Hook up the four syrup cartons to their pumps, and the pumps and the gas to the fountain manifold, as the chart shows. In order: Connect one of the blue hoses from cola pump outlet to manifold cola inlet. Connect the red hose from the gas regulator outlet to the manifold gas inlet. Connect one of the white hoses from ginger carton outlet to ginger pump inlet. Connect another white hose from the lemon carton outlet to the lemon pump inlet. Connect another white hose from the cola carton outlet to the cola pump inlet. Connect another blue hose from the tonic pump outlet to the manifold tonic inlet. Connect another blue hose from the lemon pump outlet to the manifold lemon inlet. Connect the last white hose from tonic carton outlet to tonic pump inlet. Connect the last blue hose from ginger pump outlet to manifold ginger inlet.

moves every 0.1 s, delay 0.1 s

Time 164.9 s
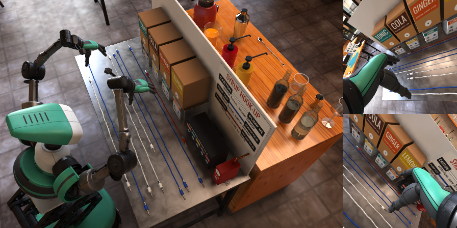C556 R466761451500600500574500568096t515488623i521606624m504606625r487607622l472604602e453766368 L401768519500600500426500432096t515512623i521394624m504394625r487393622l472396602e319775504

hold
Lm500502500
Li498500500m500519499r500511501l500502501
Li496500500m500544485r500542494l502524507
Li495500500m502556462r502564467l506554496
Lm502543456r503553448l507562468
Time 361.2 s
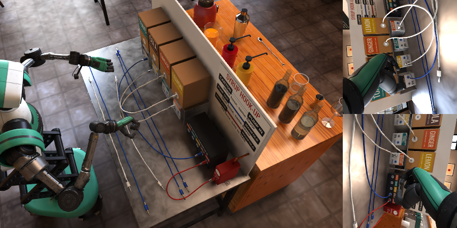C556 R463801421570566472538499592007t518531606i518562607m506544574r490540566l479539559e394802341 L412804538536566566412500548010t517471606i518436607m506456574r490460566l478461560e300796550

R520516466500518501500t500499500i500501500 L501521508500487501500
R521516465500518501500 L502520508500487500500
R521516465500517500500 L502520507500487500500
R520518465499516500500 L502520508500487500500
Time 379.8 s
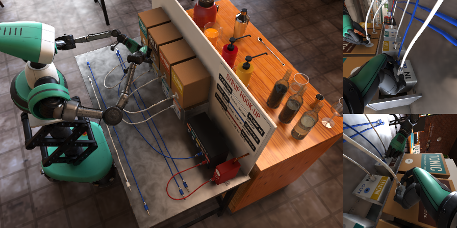C556 R473801554565570530461497592005t520533606i518560608m506546562r490543556l478542551e429794443 L455834596571568518462515591005t520466607i518439608m506455563r490457555l478458551e332813601

R495499499498500494500t498494500i499507500m500498506r500500503 L495501497506500498500t498507500i499493500m500501505r500503503l501503503
R492500498496499491500m500498507r500499504l501498505 L493501495509499496500m500500506r500502504l500501504e487497505
R491500497496499489500m500499507r500497504l501499504 L492501494510499496500t498503499i500498500m500500506r500502507l501501503
R492500497496499488500t499500500m500500506r500498506 L492501495511499496500m500500506r500501506l501500506
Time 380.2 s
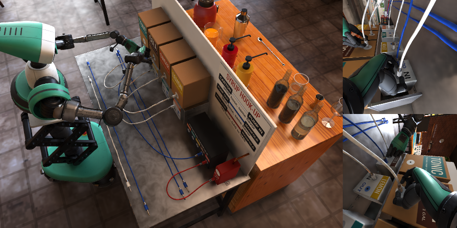C556 R472801553570565527461503592014t518526606i517568608m506544567r490543558l478540552e429794442 L454834595573564524462508592015t519473607i517432608m506456567r490459558l478461553e328812603

R493501497495499488500r499500504l500501503 L492502495511499496500t499500500m500501505
R493501497496499489500m500500503r500501504l500500503 L492501496510499496500r500500502
R495500499498499494500r500500502 L495501497m500501502r500500502l500500502
L499500499502500499500
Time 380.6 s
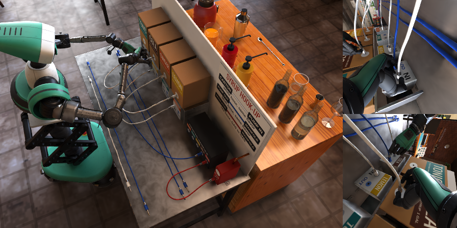C556 R469801552581554525461516591015t517526606i517568608m506543573r490541564l478540557e428794440 L450834594576554535461496592015t518474607i517432608m506456573r490460564l479461559e323811604

Rr500499501l500500501 L500500500
hold
hold
R498499499l501499501 L500499499
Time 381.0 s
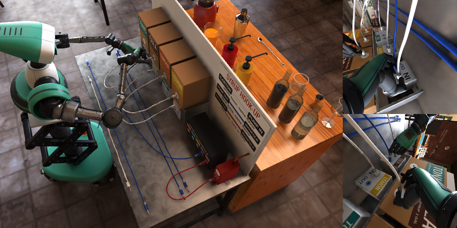C556 R468801552581553525461517591015t517526606i517568608m506543574r490540566l478540559e428794440 L450834594577553536461495592015t518474607i517432608m506457574r490460566l479461560e322811604

R497500498t500503500i500497500 L501498498t500497500i500503500
Rt500505500i500495500 Lt500495500i500505500
L500499499
Ri500495500 Li501505500
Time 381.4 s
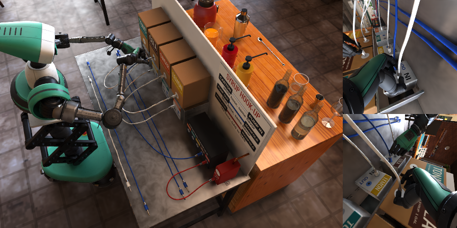C556 R468801551581553525461517591010t517529606i517565608m506543574r490540566l479539560e428795439 L450834593577553536461495592010t518471607i517435608m506457574r490460566l479461560e322811604

Ri500495500 Li501505500
Rt500501500i501495500 Lt500499500i501505500
Rt500502500i500495500 Lt500498500i500505500
Rt500503500i500495500 Lt500497500i500505500
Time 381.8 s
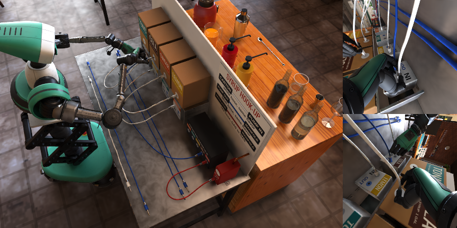C556 R468801551581553525461517591005t517531606i518559608m506543574r490540566l479539560e428795439 L450834593577553536461495592005t518469607i519440608m506457574r490460566l479461560e322811604

Rt500504500i500495500 Lt500496500i500505500
Rt500504500i501495500 Lt500500499i500501499
Rt500499499i500499499 Lt501492495i502508495m500500499r500500499l500500499
Rt501507495i502492494m500500499r500500499l500500499 Lt502484490i503515490m500500497r500500497l500500497
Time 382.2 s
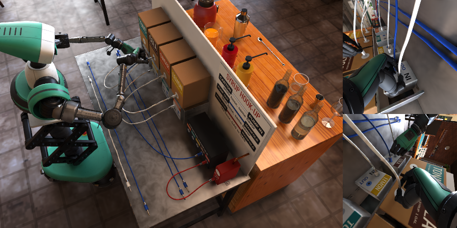C556 R467801551581553525461517591000t517534607i519555609m506543574r490540566l479539560e428795439 L450834593577553536461495592002t518467607i518443608m506457574r490460566l479461560e322811604

Rt502516490i503485488m500500497r500500497l500500497 Lt503479487i505519486l501500497
Rt503522486i505479484l501500497 Lm500500497r500500497
Rm500500497r500500497 Lt502479487i504520486m500500497r500500497l501499498
R500499500t503522486m500500497r500500497l501501497 L501496500t502482489m500500497l500500498
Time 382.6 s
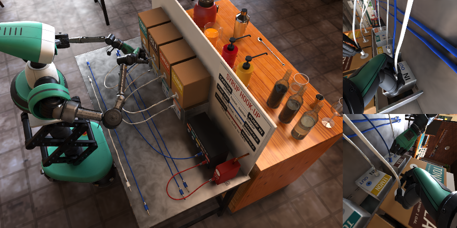C556 R468801551581553525461517591000t517535606i519555608m507543572r490540564l479539557e428795439 L450835593576553536461494592000t519461604i519448605m506457571r490460563l479461557e322812604

R502498500i505478484m500500497 L501494501t501485491i503514492m500500497r500500497l500500498
R503498500t503523485i505478483m500500497r500500497 L503494502t501483490i503515491m500500497r500500497l500500498
R505498500m500500497r500500497l500500498 L505494502t502482488i504517489m500500497l500499498
Lt502481487i504517488m500500497r500499498l500499498
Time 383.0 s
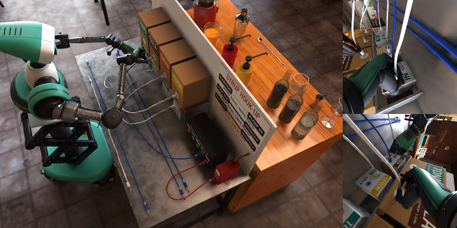C556 R467801551581553525461517590000t517535606i519555609m507543568r491540560l479540554e428794440 L450835593577553536461495592000t519460605i520450605m506457567r490460559l479460554e322812604

Ri505477483m500500497r500501497l500500498 L505494503t502480487i504518487m500500497l500499498
Lm500499498r500499499
Lr499499499
R505500501m500501498r499501499l500501499 L505495503t502479486m500499499l500499499
R507500502 L508496504i504518486m500499499r499499499
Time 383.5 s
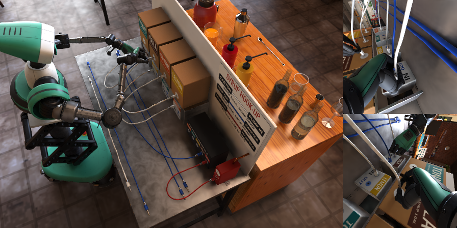C556 R468801551581553525461517590000t517535607i519555609m507543565r491541557l479540552e428794440 L450835593577553536461495592000t519460605i520451606m507456563r490459557l478459552e323812604

R510500503 L511497505r500499499
R514500504m500501499r500502499l500501499 L514497507r500498499
R517501505 L517497509
R520502506 L521497510
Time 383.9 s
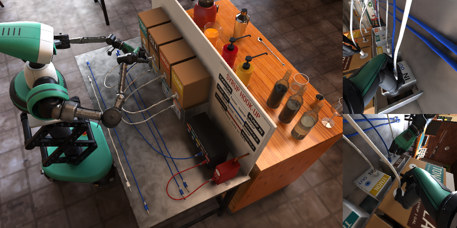C556 R468800552581553525461517590000t519535606i519555609m507545563r490542556l478541551e428794441 L451835593577553536461495592000t520460605i520451606m507455563r490458556l478458551e324812603

R521503506 L524497512
R519504505
R516505504 Li504518488
hold
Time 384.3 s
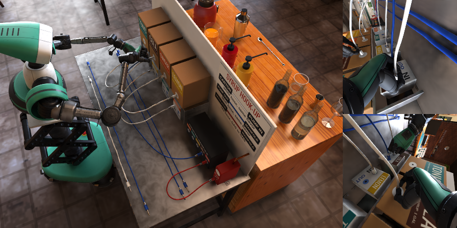C556 R471800553581553525461517590000t520534607i519554608m507545562r490543556l478542551e429793442 L454835595577553535461495592000t520460604i520451605m507455563r490457556l478458551e327813602

L512494507
hold
hold
R507504500 L508494505
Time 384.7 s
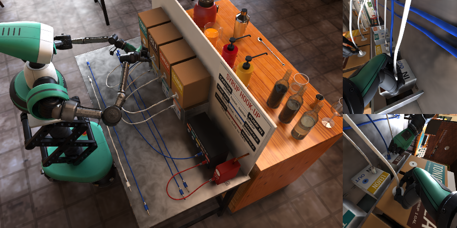C556 R472800554581553525461517590000t520535607i519554608m507545562r490543556l478542551e429793443 L455836595577553535461495592000t520461604i520451605m507455563r490457556l478458551e328813602

R504504499 L503494503
R502504497 L499495501i504517487
R500504496t501519489i504483488 L496495499
R500504497t500507497i501493497 L497495499t500487491i502510492m500500502r500501502l500501501
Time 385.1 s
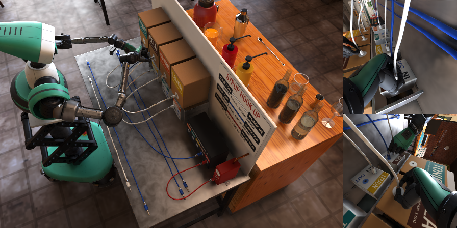C556 R471800553581552526461517591000t519535607i519555609m507545562r490543556l478542551e429793442 L454835595577553536461495592000t519460606i520451607m507455562r490457556l478458551e326812603

Rt500499500i500500499 L498496498t499501499i499494499m500501507r500501504l501501502
Rt500498500i500501500 Lt498511499i498483501m500500507r500504507l501502507
R501503498499500500500t501497500i500502500 Lt498514501i497482501m500501509r500502508l501502505
Rt501497500i500502500 Lt498513501i498484501l500501503
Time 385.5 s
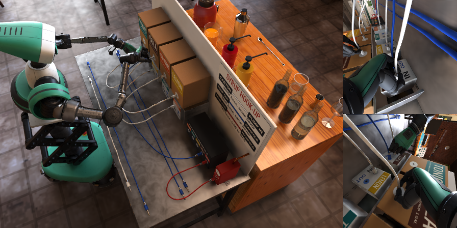C556 R471801553581553525461517591002t518534607i518556609m507545562r490543556l478542551e429794441 L453834595577553536460495592002t519465605i518441607m507456569r490460561l479460555e325812603

Rt500494499i499507499m500499502r500499501l500499501 Lt499508501i499490500l500500502
Rt499491499i499514498m500499506r500499502 Lt499503500l500500502
Rt499494500i499511499r500498506l500499504 Lm500500501r500500501
Rt498498500i499506500m500500506r500499504l500499504 Lt500499500
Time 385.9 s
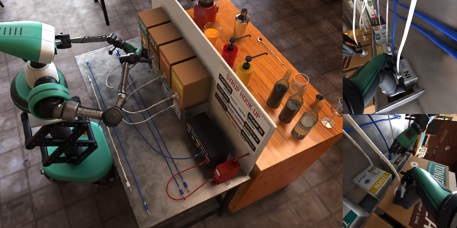C556 R471801553581553525461517590014t519526606i518566607m507544566r490542557l478541552e429794441 L453834595577553536460495592016t517475606i517431607m507457574r490460566l478461558e325812603

Rt499501500m500500506l501499506 Li499498501l501500501
Ri500499500r500498503 L500501499
R501499500i500499500m500500504r500498503l500500503 L501501499
Rr500499503l500500502
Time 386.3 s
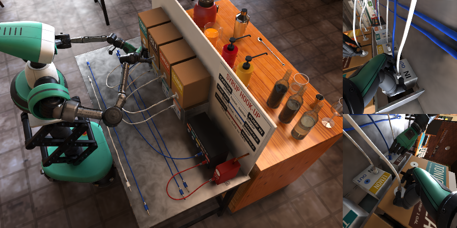C556 R471801553581553525461517590016t517526606i517569608m507544573r490540562l479539558e429794441 L453834595577553536461495592016t517474606i517430607m507457574r490460566l479461559e325812603

R501498500r500500502 L501500499i499499501
R500495499 L500497499i500499501
R498492498r500501501 L498493498
R493487497500501500500r500501501 L495486497i500500501
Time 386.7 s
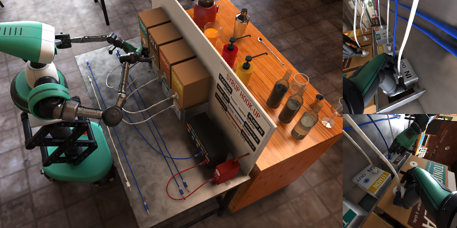C556 R472800553581553525461517590015t517526606i517568608m507544574r490539565l478539559e429793442 L453833595577553536461495592016t517474606i517430608m507457574r490460566l479461559e325812603

R488483495501503501500 L491478496500499501500i500502500
R481482492503507504500 L485468494499497501500i500502499
R475483489505511506500r500500501 L481460491498495501500
R471485487506513508500e501499498 L480456490497493502500
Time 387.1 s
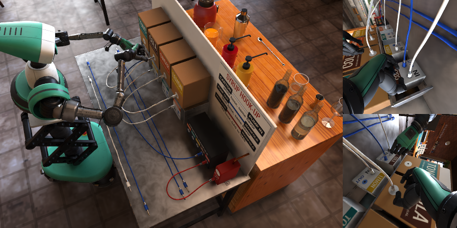C556 R465793550581555521467513593015t517526606i517568608m507544574r490540565l478539559e429792441 L448822592575554538458495591015t517474606i517432608m507457574r490460566l479461559e322809606

R470485487506514508500e501498500 L480453491496492503500
R473487488505514507500 L480452492496490504500
R477489490504511506500 L480451492496489504500
R486494494503506504500 L480452491495488504500
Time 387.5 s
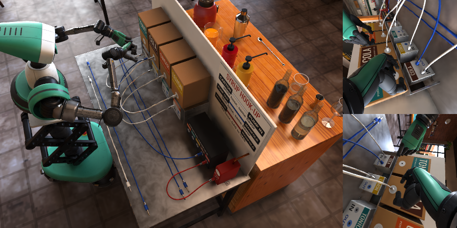C556 R453788544577563510485502599015t517526606i517568608m507544574r490540566l478539559e429792440 L438802589567559544446498584015t517474606i517432608m507457574r490460566l479461559e320803610

R495498498501503502500 L482455492495489504500
L489472495497493502500
hold
hold
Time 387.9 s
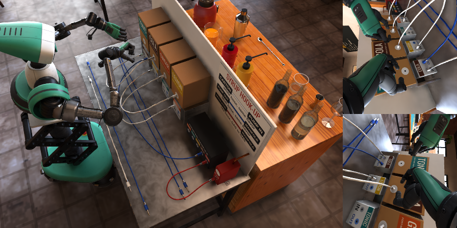C556 R450787543576565508489500599015t517526606i517568608m507544574r490540566l478539559e429792441 L432787586559564549436500577015t517474606i517432608m507457574r490460566l479461559e324797612

L500500500
R500499500
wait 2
L501500500
hold
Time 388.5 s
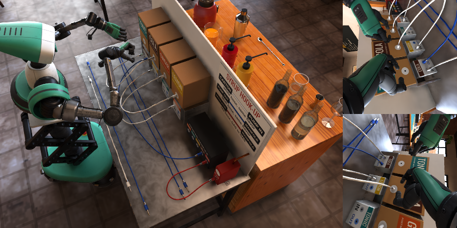C556 R450787543576565508489500599015t517526606i517568608m507544574r490540566l478539559e429792442 L432787586559564549436500577015t517474606i517432608m507457574r490460566l479461559e324797612

hold
hold
B497499500
B489494501
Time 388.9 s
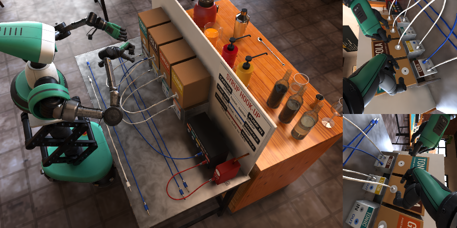C556 R450787543576565508489500599015t517526606i517568608m507544574r490540566l478539559e429792442 L432787586559564549436500577015t517474606i517432608m507457574r490460566l479461559e325797612

B477486501
B467480502
L496495493501500500500 B459475502
B454473503
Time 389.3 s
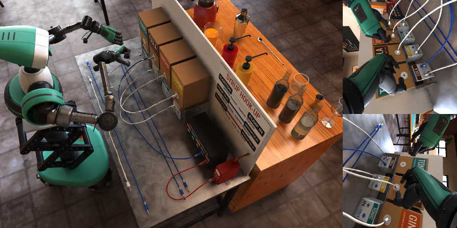C556 R443787533576565508489500599015t517526606i517568608m507544574r490540566l478539559e423792434 L424787576559564549435500576015t517474606i517432608m507457574r490460566l479461559e318797603

B453472503
B456474502
B461477502
B470482502
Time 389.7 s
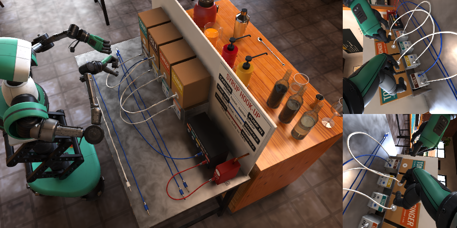C556 R428787515576565509488500599015t517526606i517568608m507544574r490540566l478539559e410792415 L410787558558564550435500576015t517474606i517432608m507457574r490460566l479461559e304797584

B482489501
hold
hold
hold
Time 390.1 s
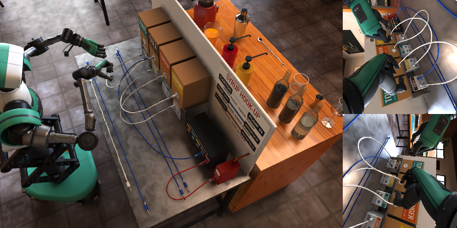C556 R424787509576565510488500599015t517526606i517568608m507544574r490540566l478539559e405792408 L405787552558564550435500576015t517474606i517432608m507457574r490460566l479461559e298797576

hold
hold
L499499499
hold
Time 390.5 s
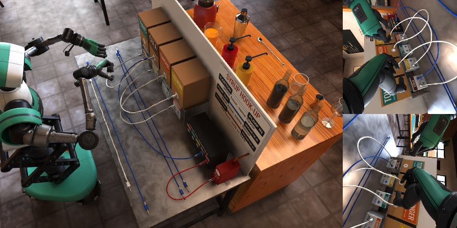C556 R424787509576565509488500599015t517526606i517568608m507544574r490540566l478539559e405792408 L405787552558564550435500576015t517474606i517432608m507457574r490460566l479461559e298797576

hold
hold
hold
Re499504502
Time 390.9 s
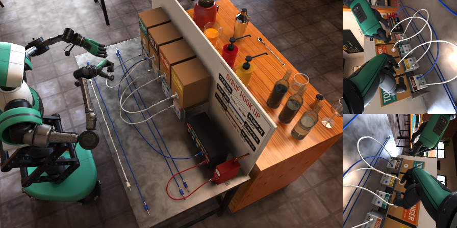C556 R424787510576565509488500599015t517526606i517568608m507544574r490540566l478539559e405792408 L405787553558564550435500576015t517474606i517432608m507457574r490460566l479461559e298797576

Re494516509
R499500501e489527515
Re486530519
Re484530521
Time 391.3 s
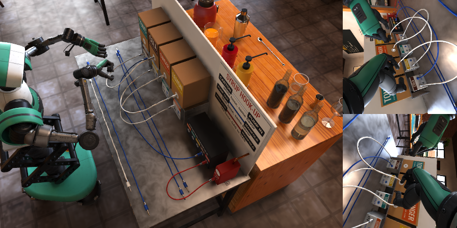C556 R424787510575565510488500599015t517526606i517568608m507544574r490540566l478539559e402798411 L405787552558564550435500576015t517474606i517432608m507457574r490460566l479461559e298797576

Re483526520
hold
hold
hold
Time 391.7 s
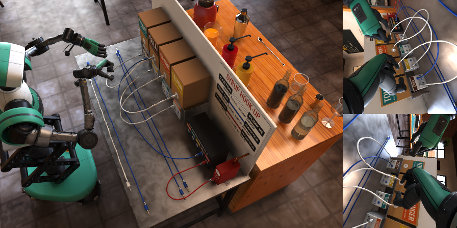C556 R424787510576565509488500599015t517526606i517568608m507544574r490540566l478539559e396808418 L405787552558564550435500576015t517474606i517432608m507457574r490460566l479461559e298797576

R512504482500507500500t500504500i500496500 L501506509500494500500t500497500i500504500
R524509464500514500500t500505499i501495499m500500499r500500499e497509478 L502512518500488500500t500498499i500503499
R529511457500517500500t500501500i500498500m499500500r499500500 L502515520499486500500t501491497i502509497m500500497r500500497l500500498
R528510457500518501500t500503499i501496499r500500499 L502514520499486500500t500499500i500501500m499500500r500500499l500501500
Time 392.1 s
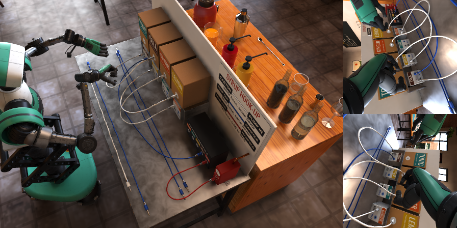C556 R431789499576565499501500600010t517529606i518564607m507544574r490540566l478539559e396810414 L406791558552565556426500568011t517472606i517435607m507457574r490460566l479461559e297798576

R528510457500518501500t501508497i502491496m500500497r500500498l501500498 L502515520500486500500t501495498i501506498m500500499r500500499l500500499
R528510458500517500500t500499500i500499500m500499500r500501500l501500500 L503515520500486500500t500503502i499497502m500500502r500500501l500500501
R529510458500517500500t500498501i499503501m500500501r500500501 L503514521500486501500t500502501r500500501
R529510457500518500500m500500502 L502514521500486501500l500500501
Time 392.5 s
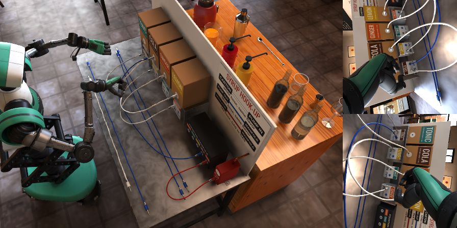C556 R443794480573566480527499596004t518532605i519560606m506543573r490540565l479539558e394812402 L406797567539565565414501551007t518469605i518438607m506457574r490460565l479461559e297800575

R529510457500518500500 L502514521500485500500
R529510458500517500500 L502515521500485500500
R529510458500517501500 L503515521500486500500
R529510458500518501500 L503515521499486500500
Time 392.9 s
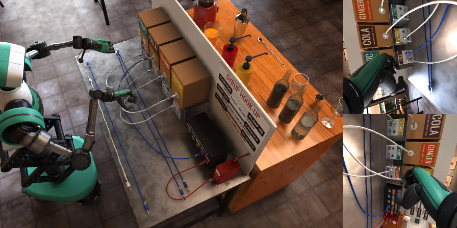C556 R456799460565567463551499586009t517530606i518564607m506544574r490540566l479539559e392813393 L407804577523566571405500531010t517471606i518435608m506457575r490460566l478461559e299803573

R529510458500517500500 L503514521499486500500
R529510457500517500500 L503514521500486500500
R529513458500517500500 L503514521500486500500
R528517460500516500500 L502514522500486500500
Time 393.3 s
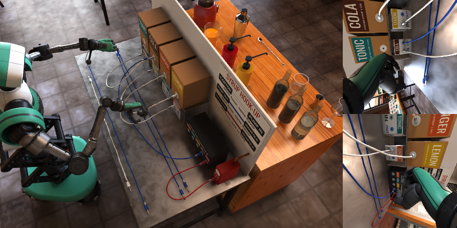C556 R469804441552568448572499570009t517530606i518564607m506544574r490540566l479539559e391812387 L408810586508567574400501510010t517471606i518435608m506457575r490460566l478461559e303806571

R527520461500515500500 L503514522500486500500
R526522461500514500500 L503514522500486500500
R527519460500511500500 L503514521500486500500
R528514458500508500500 L502515522500487500500
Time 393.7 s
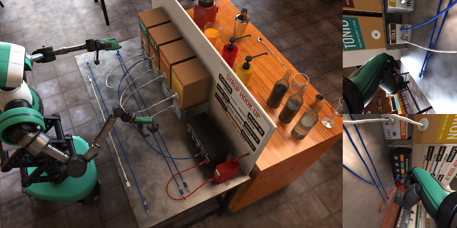C556 R480813423538568438585500552009t517530606i518564607m506544574r490540566l479539559e389812384 L408817596492568573401501488010t517471606i518435608m506457575r490460566l478461559e308808569

R528510457500507500500 L502517522500488501500
R528508457499506500500 L502519522500489500500
R529506456500505499500 L502524522500493500500
R527506459500504499500 L501528521
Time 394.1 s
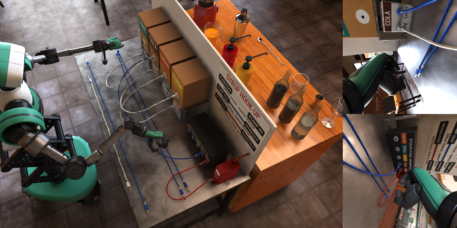C556 R492817404531568434590501543009t517530606i518564607m506544574r490540566l479539559e390810381 L409825606479568570404500471010t517471606i518435608m506457575r490460566l478461559e313809566

R516504475500503499500 L500518513
R505500492 L500506504
hold
hold
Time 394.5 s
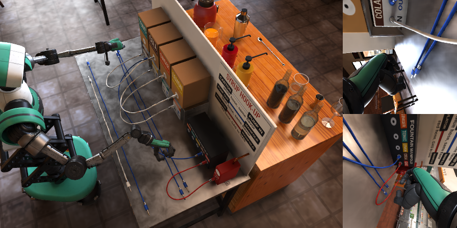C556 R498819395529568433592500539009t517530606i518564607m506544574r490540566l479539559e391808380 L409831611478568570405500470010t517471606i518435608m506457575r490460566l478461559e313810565

hold
hold
L500509495500496500500
L501519491500493500500
L501524492500495500500
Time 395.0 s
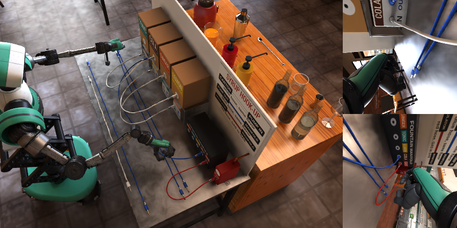C556 R498819395529568433592500539009t517530606i518564607m506544574r490540566l479539559e391808380 L409833610476568569405500468010t517471606i518435608m506457575r490460566l478461559e314811564

L501523494500497500500
L499520497
L498515498
L494509497
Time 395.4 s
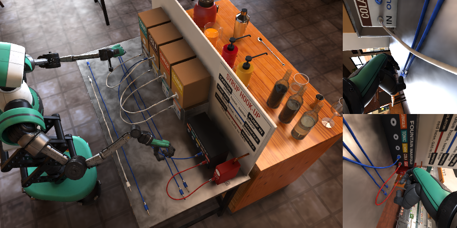C556 R498819395529568433592500539009t517530606i518564607m506544574r490540566l479539559e391808380 L410843607472568568407500463010t517471606i518435608m506457575r490460566l478461559e316814561

L489505495
L486502495
L485500495e484500507
L485498496500500500500
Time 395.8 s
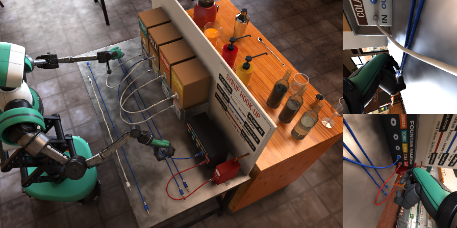C556 R498819395529568433592500539009t517530606i518564607m506544574r490540566l479539559e391808380 L406845605473568568407500463010t517471606i517435608m506457575r490460566l478461559e311816561

L486496498i500501500
L490490502
L493487506
L497491505
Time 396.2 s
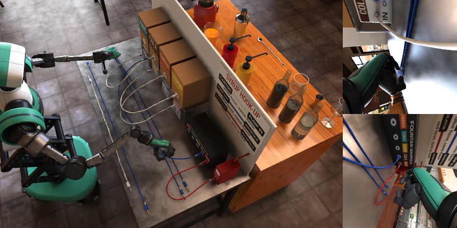C556 R498819395529568433592500539009t517530606i518564607m506544574r490540566l479539559e391808380 L400843605473568568407500463010t517471606i518436608m506457575r490460566l478461559e305815564

L499497502
hold
hold
L503502501498495504500
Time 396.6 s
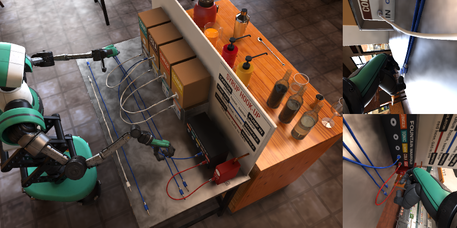C556 R498819395529568433592500539009t517530606i518564607m506544574r490540566l479539559e391808380 L399841606473568568407500463010t517471606i518436608m506457575r490460566l478461559e305814565

L506504501496491508500
L507506501496491509500
L505507500497493507500
L502508500
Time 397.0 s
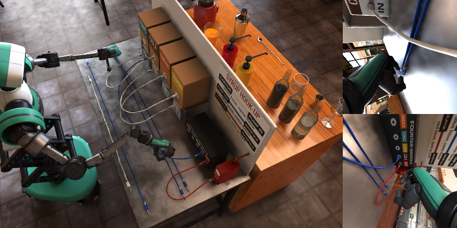C556 R498819395529568433592500539009t517530606i518564607m506544574r490540566l479539559e391808380 L401844606458568560413488453010t517471606i518436608m506457575r490460566l478461559e314814562

L500509500
L499510500500500500500
L499512500
L499512500i500499501
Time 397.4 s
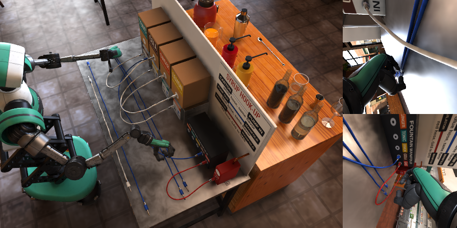C556 R498819395529568433592499539009t517530606i518564607m506544574r490540566l479539559e391808380 L401846606457568560414488451009t517471606i518437607m506457575r490460566l478461559e317814561

hold
Li499498502
Li499497503
hold
Li499496504
hold
L499510499i499496504
L499508500i499496504
